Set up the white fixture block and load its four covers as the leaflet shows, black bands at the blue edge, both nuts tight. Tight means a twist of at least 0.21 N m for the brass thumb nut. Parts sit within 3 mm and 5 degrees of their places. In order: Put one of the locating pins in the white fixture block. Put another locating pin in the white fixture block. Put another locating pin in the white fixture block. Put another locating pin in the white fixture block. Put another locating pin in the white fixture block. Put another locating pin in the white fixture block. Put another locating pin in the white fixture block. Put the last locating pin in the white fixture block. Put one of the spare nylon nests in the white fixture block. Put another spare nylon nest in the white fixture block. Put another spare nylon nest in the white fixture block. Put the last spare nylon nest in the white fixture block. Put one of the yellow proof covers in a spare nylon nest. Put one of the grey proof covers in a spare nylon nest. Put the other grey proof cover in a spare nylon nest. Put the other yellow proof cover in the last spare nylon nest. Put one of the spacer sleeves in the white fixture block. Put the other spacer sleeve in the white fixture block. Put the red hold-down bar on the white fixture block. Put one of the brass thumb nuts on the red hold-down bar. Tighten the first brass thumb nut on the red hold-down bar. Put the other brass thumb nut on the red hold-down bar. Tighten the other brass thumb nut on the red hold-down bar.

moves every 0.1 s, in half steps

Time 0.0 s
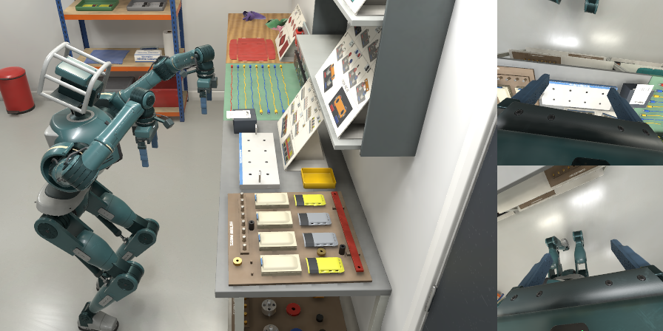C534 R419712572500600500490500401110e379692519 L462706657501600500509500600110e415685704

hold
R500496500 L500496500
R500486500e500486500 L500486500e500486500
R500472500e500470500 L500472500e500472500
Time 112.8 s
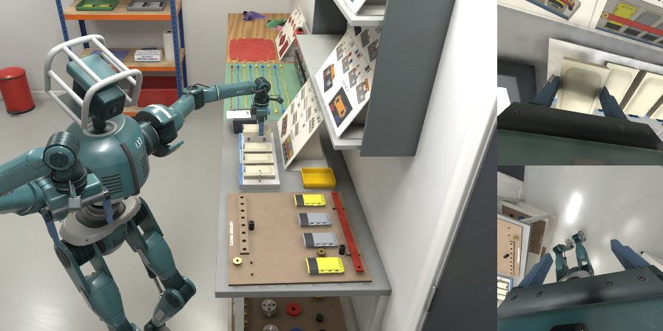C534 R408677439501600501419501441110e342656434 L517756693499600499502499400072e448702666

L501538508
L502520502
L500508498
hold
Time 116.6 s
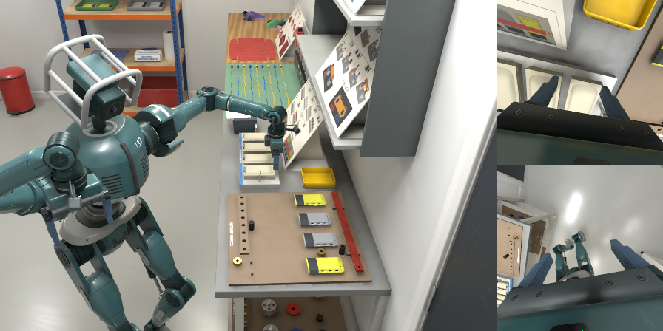C534 R408677439501600501419501441110e342656434 L532757628500600500503500400079e464699660

L563502407
L569502411
L573502414
L574504416
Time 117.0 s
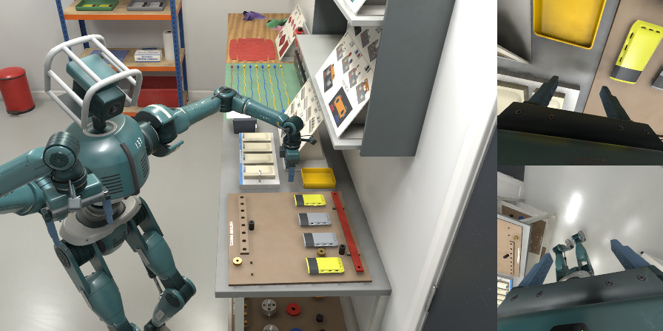C534 R408677439501600501419501441110e342656434 L546757610500600500503500400079e482694647

L574506418
L572508422e565484409
L565510429500498500500
L555512440500498498500
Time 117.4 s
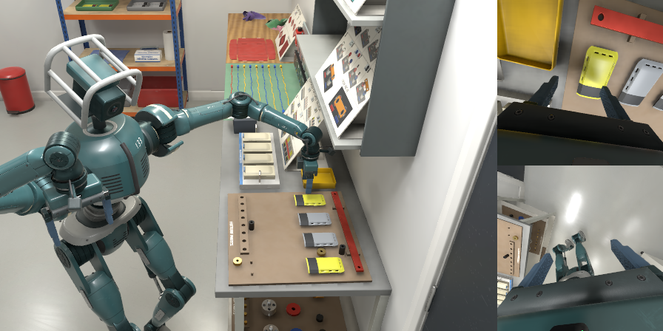C534 R408677439501600501419501441110e342656434 L561759594499600500504500400079e496691628

L539516456
L523516475
L511514489
hold
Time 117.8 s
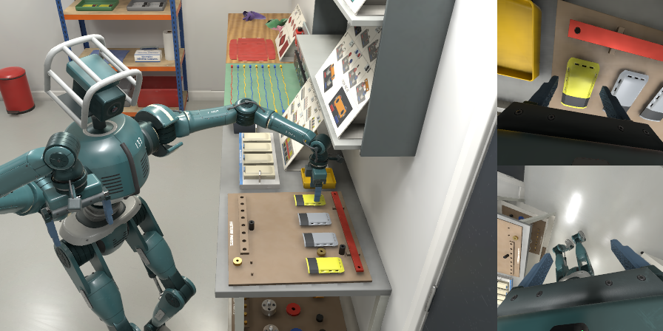C534 R408677439501600501419501441110e342656434 L567762587500600500504500400079e500693619

hold
hold
hold
hold
L500508500
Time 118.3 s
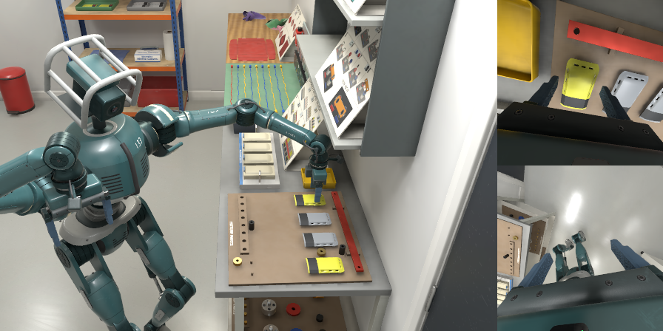C534 R408677439501600501419501441110e342656434 L567762587500600500504500400079e500693619

L500518500
L500530500
L500534500
L500528500
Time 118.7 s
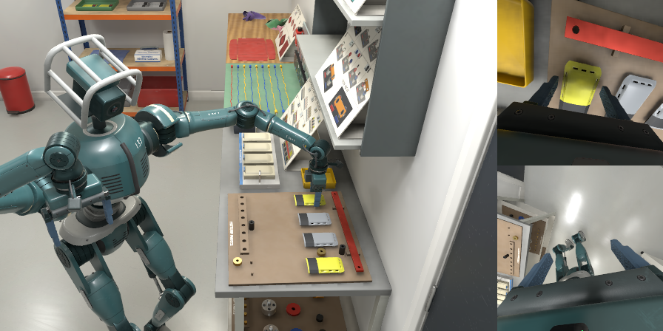C534 R408677439501600501419501441110e342656434 L567767587500600500504500400079e501695618

L500518502
L500508500
hold
hold
L500500500500500500460
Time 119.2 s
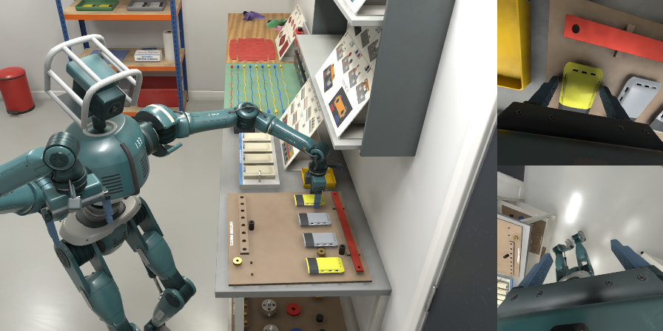C534 R408677439501600501419501441110e342656434 L567770587500600500504500400079e501696618

L500500500500500500460
L500500500500500500460
L500500500500500500460
L500500500500500500490
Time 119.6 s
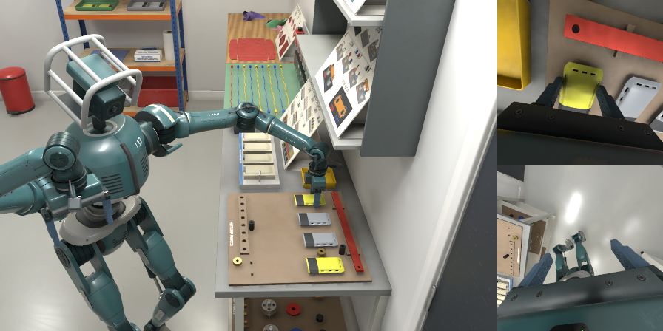C534 R408677439501600501419501441110e342656434 L567770587500600500504500400065e501696618

L500500500500500500490
L500498500500500500490
L500488500
L498474504
L482456516
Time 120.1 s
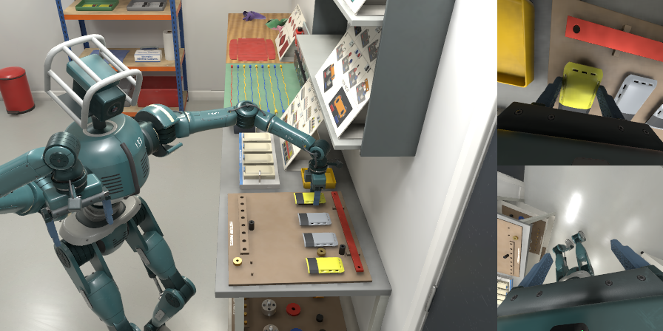C534 R408677439501600501419501441110e342656434 L567767587500600500504500400065e501695619

L464444532
L444444550
L430450560500502502500
L422458567
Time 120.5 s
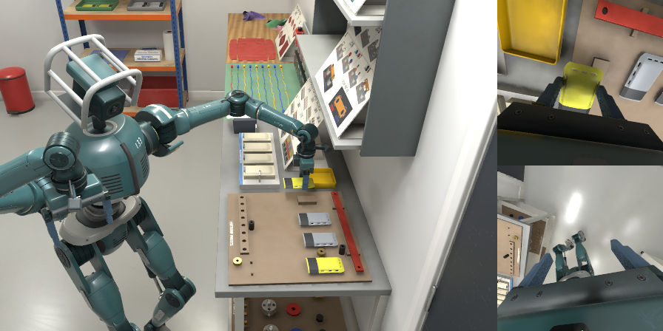C534 R408677439501600501419501441110e342656434 L554755598501600500503500400065e492692635

L420464567
L418470567
L417474569
L419482569500502502500e418532561
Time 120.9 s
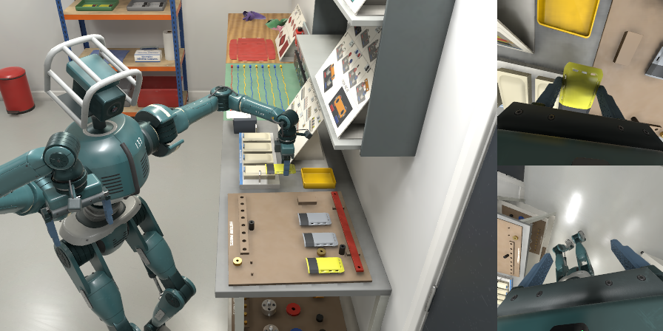C534 R408677439501600501419501441110e342656434 L537749612501600500503500400065e477695652

L422490567e419534555
L424506564e420536545
L430522560e423528537
L449540542e441520525
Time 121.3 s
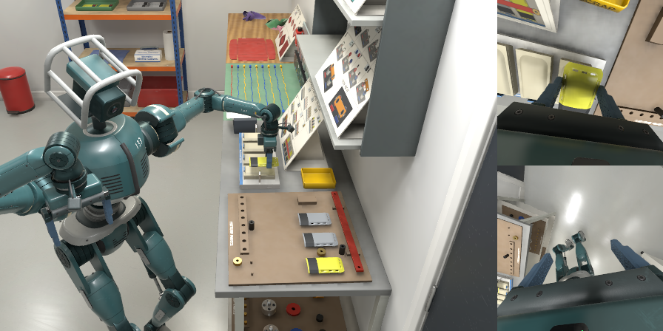C534 R408677439501600501419501441110e342656434 L522752624500600500502500400065e460702662

L469548527e460512515
L486542513e479506508
L495528505
L498514502
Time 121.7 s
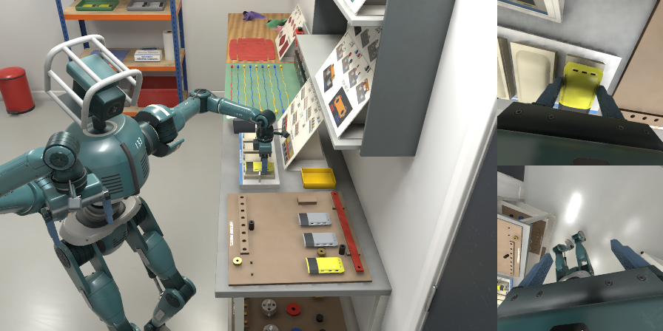C534 R408677439501600501419501441110e342656434 L519759627500600500502500400065e454704664

hold
hold
hold
L500504500498500496500
L500506498499500492500
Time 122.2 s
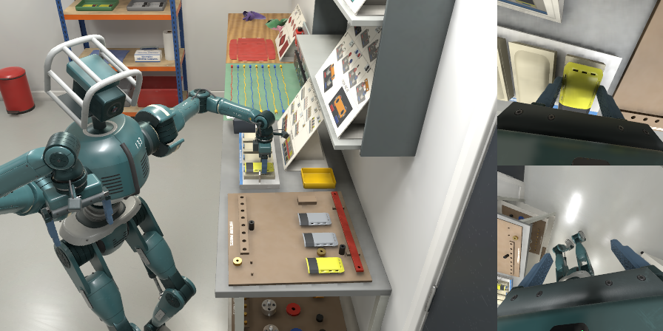C534 R408677439501600501419501441110e342656434 L519760627502600500502499400065e454704664

L500510498
L500512500
L500512500
L500510500
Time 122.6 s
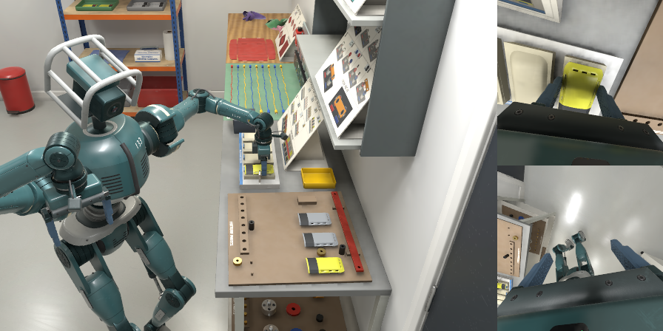C534 R408677439501600501419501441110e342656434 L519762627503600500502499400065e453704664

hold
hold
hold
L500502500500500500514
L500502500500500500509
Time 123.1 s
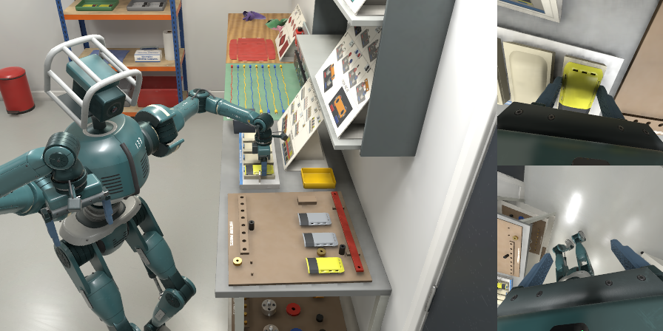C534 R408677439501600501419501441110e342656434 L519762626503600500502500400070e453704664

hold
hold
L500496502
L500484502
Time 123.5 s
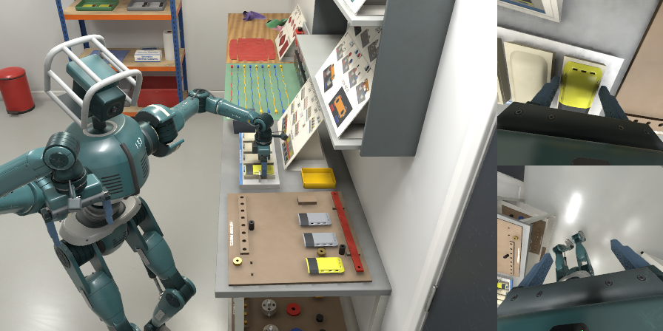C534 R408677439501600501419501441110e342656434 L519762627503600500502500400074e453704664

L505476493
L512472479
L527476459
L544484435
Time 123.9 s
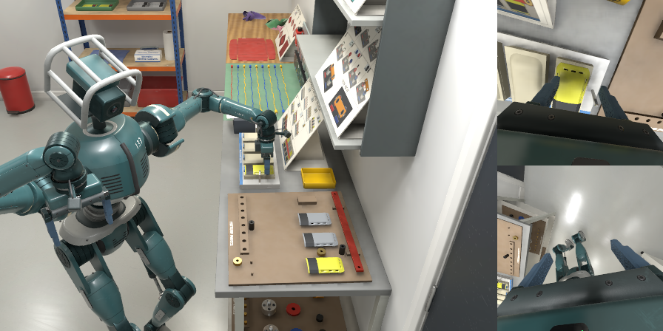C534 R408677439501600501419501441110e342656434 L522757623503600500502500400074e457702663

L554492416500500502505
L559496406
L562500405
L562502405500498500497
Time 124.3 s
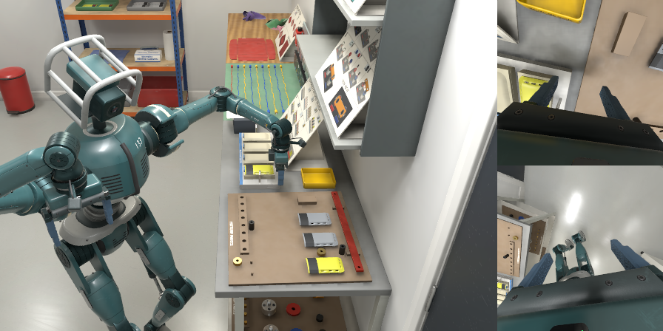C534 R408677439501600501419501441110e342656434 L534756604502600500502500400079e476696652

L559502406
L559502406500500500500e575468414
L559504406
L561504409500500500500
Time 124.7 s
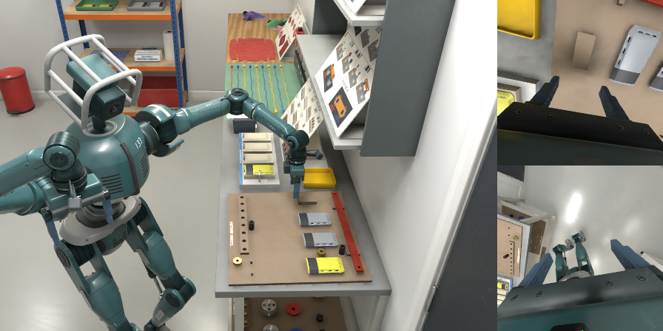C534 R408677439501600501419501441110e342656434 L548757583501600500503500400076e492690635

L557510410
L557512410498500502505
L552514419
L544516433500498500500
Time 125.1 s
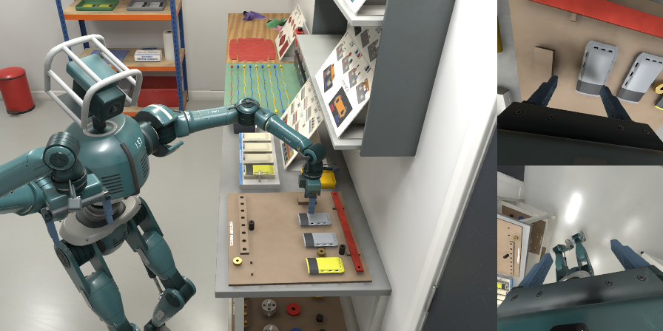C534 R408677439501600501419501441110e342656434 L560759565500600500503500400081e502690614

L532516451
L519518472
L510514487
hold
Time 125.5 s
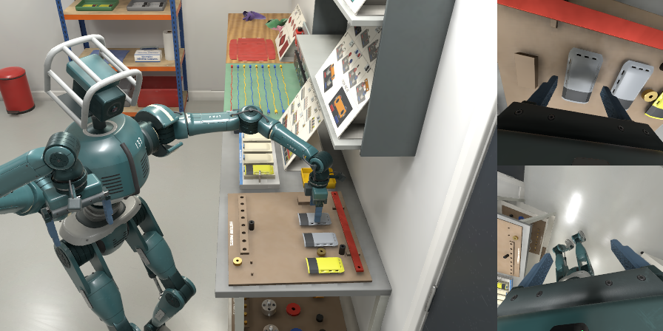C534 R408677439501600501419501441110e342656434 L563762560500600500504500400081e505692603

L500500498500502500503
hold
L500500500500500500497
hold
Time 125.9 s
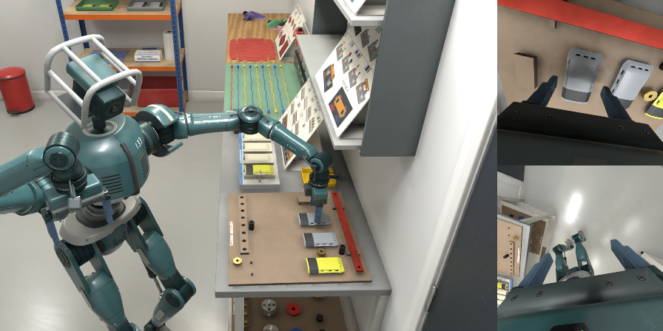C534 R408677439501600501419501441110e342656434 L563762559500600500503500400082e505692603

hold
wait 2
L500508500
L500518502
L500530502
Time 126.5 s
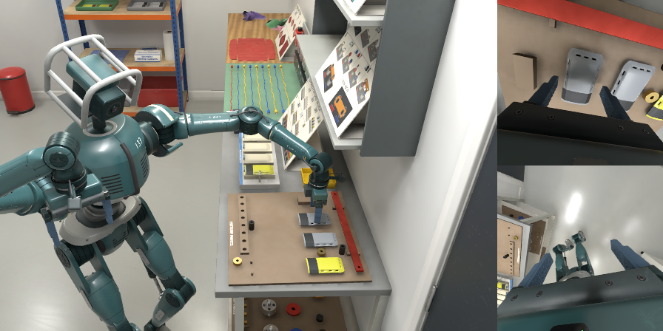C534 R408677439501600501419501441110e342656434 L563764560500600500504500400079e505693603

L500534500
L500528498
L498520500
hold
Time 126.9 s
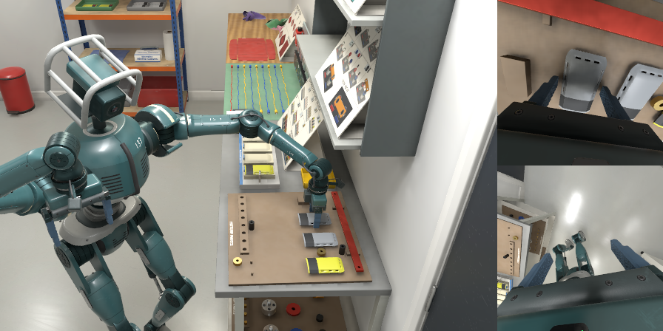C534 R408677439501600501419501441110e342656434 L563770560500600500503500400079e505696602

hold
hold
L500500500500500500460
L500500500500500500460
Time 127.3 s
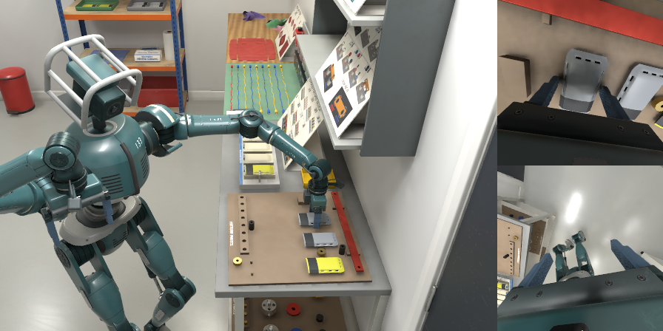C534 R408677439501600501419501441110e342656434 L563770560500600500503500400073e505696602

L500500500500500500460
L500500500500500500460
L500500500500500500490
L500500500500500500490
L500494500500500500490
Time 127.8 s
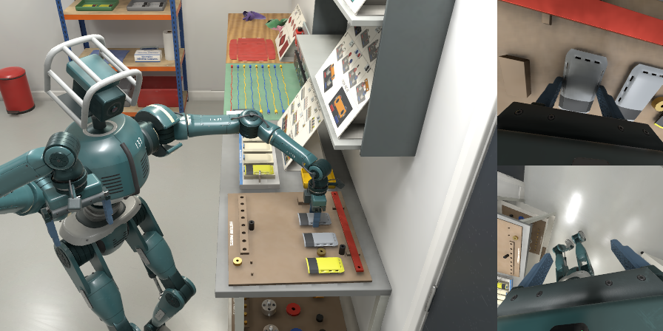C534 R408677439501600501419501441110e342656434 L563770560500600500503500400065e505696602

L500484500
L495472511
L484466530
L469464557e481474576
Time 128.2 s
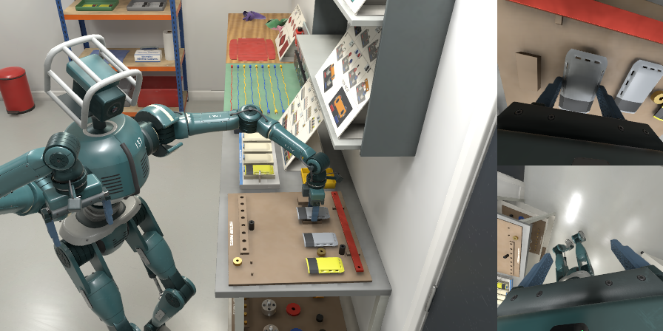C534 R408677439501600501419501441110e342656434 L562765562500600500503500400065e504693607

L456466579e470474597
L451470595
L448472601
L446474600
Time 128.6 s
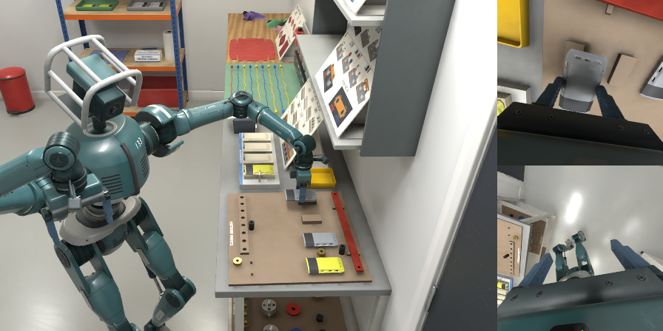C534 R408677439501600501419501441110e342656434 L550758583501600500504500400065e496690628

L446476598
L446478600500502500500
L446478600
L446478600
